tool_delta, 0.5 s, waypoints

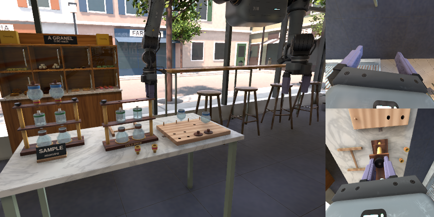R -76 198 1071, 0 100 0, 51 0 -86, 26. L 601 149 865, 0 100 0, 98 0 21, 94. Base. Camera 1181, 0 25 97, 100 2 0

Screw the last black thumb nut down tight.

R500500500500500456512 B500500500
